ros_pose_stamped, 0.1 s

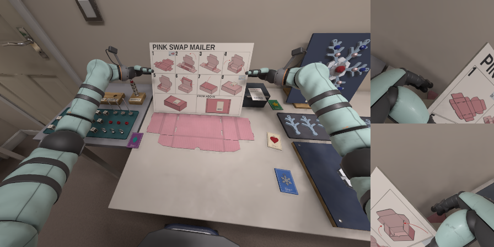R 749 -186 172, 8 99 -6, 87 -10 -48, 81, tips 13 -10 103, 18 86 105, 4 90 105. L 749 208 171, 8 -99 -7, -87 -10 48, 81, tips 12 11 103, 18 -87 105, 3 -89 105. Base. Camera 231 9 449, 63 8 -77, 10 -99 -3
right_pose: {position: {x: 0.7486, y: -0.1856, z: 0.1719}, orientation: {x: -0.641, y: -0.347, z: -0.372, w: 0.575}}
right_gripper: {position: 0.0806}
right_thumb: {thumb_x: 0.0126, thumb_y: -0.0103, thumb_z: 0.1033}
right_index: {index_x: 0.0178, index_y: 0.0857, index_z: 0.1053}
right_middle: {middle_x: 0.0037, middle_y: 0.0898, middle_z: 0.1048}
left_pose: {position: {x: 0.7492, y: 0.2083, z: 0.1712}, orientation: {x: 0.644, y: -0.348, z: 0.371, w: 0.572}}
left_gripper: {position: 0.0806}
left_thumb: {thumb_x: 0.0125, thumb_y: 0.0105, thumb_z: 0.1031}
left_index: {index_x: 0.0176, index_y: -0.0866, index_z: 0.1051}
left_middle: {middle_x: 0.0033, middle_y: -0.0891, middle_z: 0.1049}
base: {forward: 0.0000, left: 0.0000, turn_left: 0.000}

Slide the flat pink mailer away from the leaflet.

right_pose: {position: {x: 0.7517, y: -0.2041, z: 0.1864}, orientation: {x: -0.685, y: -0.334, z: -0.387, w: 0.520}}
right_thumb: {thumb_x: 0.0127, thumb_y: -0.0100, thumb_z: 0.1036}
right_index: {index_x: 0.0180, index_y: 0.0894, index_z: 0.1038}
right_middle: {middle_x: 0.0037, middle_y: 0.0900, middle_z: 0.1048}
left_pose: {position: {x: 0.7523, y: 0.2267, z: 0.1856}, orientation: {x: 0.686, y: -0.332, z: 0.389, w: 0.518}}
left_thumb: {thumb_x: 0.0126, thumb_y: 0.0106, thumb_z: 0.1031}
left_index: {index_x: 0.0178, index_y: -0.0893, index_z: 0.1036}
left_middle: {middle_x: 0.0034, middle_y: -0.0887, middle_z: 0.1051}
base: {forward: 0.0001, left: -0.0001, turn_left: 0.000}
